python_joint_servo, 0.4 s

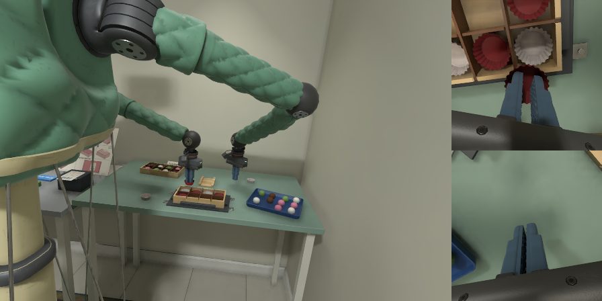R joints 66 56 -98 89 76 -62 67, 748 -442 65, -1 0 -100, 50 87 0, 3. L joints 69 4 -108 89 68 -71 78, 594 -235 71, 0 0 -100, 25 97 0, 11. Torso joints 927. Base. Camera -492 -586 541, 95 16 -26, 19 -98 9
right.servo_j([1.150, 0.986, -1.708, 1.555, 1.322, -1.086, 1.172])
right.gripper.move(0.003)
left.servo_j([1.202, 0.063, -1.884, 1.559, 1.179, -1.247, 1.365])
left.gripper.move(0.011)
torso.move(0.927)
base.move(0.000, 0.000, 0.000)

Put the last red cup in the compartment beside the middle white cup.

right.servo_j([1.169, 0.886, -1.679, 1.259, 1.435, -1.089, 0.948])
right.gripper.move(0.006)
left.servo_j([1.163, -0.073, -1.886, 1.508, 1.157, -1.279, 1.452])
left.gripper.move(0.013)
